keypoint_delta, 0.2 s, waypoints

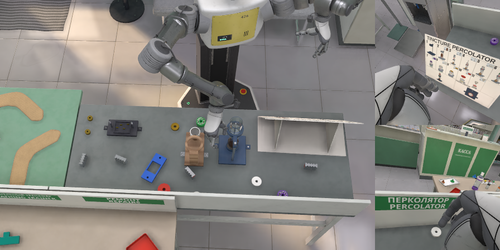R 103 1731 801, 29 94 -19, -55 0 -84, 37, tips 13 14 126, 16 88 129, 7 47 80, -11 43 71. L 478 1520 1156, -47 87 16, -70 -47 53, 104, tips 9 10 133, 25 -112 135, 6 -113 135, -11 -113 131. Base. Camera 2812, -2 89 45, 100 2 0

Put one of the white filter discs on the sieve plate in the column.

R481540474502500489483500492t500500500i500500500m500500500r500500500 L500500500501500500501500500t500500500i500500500m500500500 B500500500
